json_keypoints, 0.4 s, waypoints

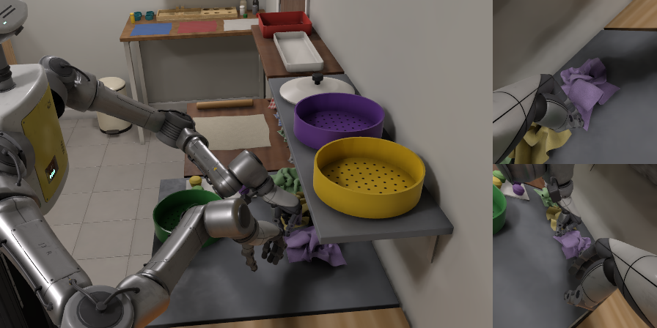R 611 -181 103, 0 0 -100, 77 64 0, 30, tips 15 28 134, 25 74 135, 6 74 135, -11 74 131. L 703 9 23, 0 0 -100, -98 19 0, 0, tips 17 -43 136, 18 -55 136, 7 -47 80, -11 -43 71. Base. Camera 524 -1027 919, 6 84 -54, 100 -9 -3
{"right": {"points": [611.1, -181.1, 222.7, 591.6, -197.2, 102.8, 630.0, -165.0, 102.7], "thumb": [14.8, 27.6, 134.2], "index": [25.1, 73.9, 135.3], "middle": [6.2, 74.0, 135.2], "ring": [-11.1, 74.0, 131.3]}, "left": {"points": [703.3, 8.6, 142.9, 693.5, 10.7, 22.9, 713.2, 6.9, 22.9], "thumb": [17.1, -43.1, 135.8], "index": [18.4, -55.2, 135.6], "middle": [7.0, -47.4, 80.2], "ring": [-10.7, -43.3, 71.2]}, "base": [0.0, 0.0, 0.000]}

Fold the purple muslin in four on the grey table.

{"right": {"points": [611.0, -181.0, 222.8, 591.7, -197.1, 102.8, 629.8, -165.1, 102.7], "thumb": [14.9, 27.5, 134.2], "index": [24.8, 73.2, 136.0], "middle": [6.2, 73.2, 135.3]}, "left": {"points": [701.9, 9.2, 149.8, 692.1, 11.4, 29.8, 711.7, 7.5, 29.8], "thumb": [18.1, -46.0, 134.7], "index": [18.3, -55.2, 136.2], "middle": [7.1, -47.4, 76.2], "ring": [-10.7, -44.4, 67.1]}, "base": [-0.2, 0.0, 0.000]}
